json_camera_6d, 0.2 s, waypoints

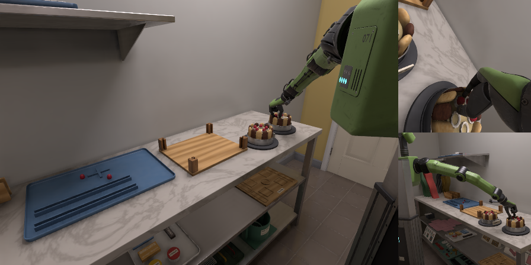R 478 -104 1253, 29 74 60, -70 -26 66, 12, tips 15 28 125, 15 65 125, 6 45 70, -10 40 64. Base. Camera 1323, -3 -92 -39
{"arm": {"position": [0.478, -0.104, 1.253], "rotation": [-0.650, 0.615, -0.447, -0.702, -0.261, 0.663], "gripper": 0.012, "thumb": [0.015, 0.028, 0.125], "index": [0.015, 0.065, 0.125], "middle": [0.006, 0.045, 0.070], "ring": [-0.010, 0.040, 0.064]}, "base": [0.000, 0.000, 0.000]}

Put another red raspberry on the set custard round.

{"arm": {"position": [0.478, -0.104, 1.253], "rotation": [-0.650, 0.615, -0.447, -0.702, -0.261, 0.663], "gripper": 0.010, "thumb": [0.015, 0.029, 0.125], "index": [0.015, 0.065, 0.125], "middle": [0.006, 0.045, 0.073], "ring": [-0.010, 0.041, 0.065]}, "base": [0.000, 0.000, 0.000]}
